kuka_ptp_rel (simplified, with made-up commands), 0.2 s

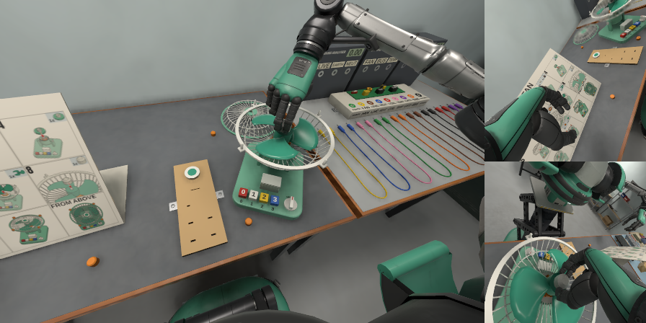R joints 99 61 -79 94 129 -102 -90, 436 -240 188, 1 1 -100, -65 76 1, 25, tips 15 27 124, 23 67 125, 7 67 126, -10 40 66, -21 39 59. L joints 86 130 -58 131 129 -67 -31, 302 390 245, 0 0 -100, -83 55 0, 39, tips 15 -20 124, 24 -74 125, 6 -74 125, -10 -40 66, -21 -39 59. Torso joints 204. Base. Camera 154 -25 446, 59 -23 -77, -30 -95 5

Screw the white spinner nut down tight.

R: PTP_REL {A1 -0.50, A2 1.92, A3 0.53, A4 1.42, A5 0.19, A6 2.70, A7 3.83}
R: GRIP(5.5)
R: SET_thumb({thumb_x 3.3, thumb_y 33.8, thumb_z -15.1})
R: SET_index({index_x -1.7, index_y -17.0, index_z -5.9})
R: SET_middle({middle_x -1.2, middle_y -16.2, middle_z -8.8})
R: SET_ring({ring_x 0.0, ring_y 0.1, ring_z -2.1})
R: SET_little({little_x -0.3, little_y 0.0, little_z -3.0})
L: PTP_REL {A1 0.05, A2 0.09, A3 0.03, A4 0.09, A5 0.03, A6 -0.02, A7 0.02}
L: GRIP(38.9)
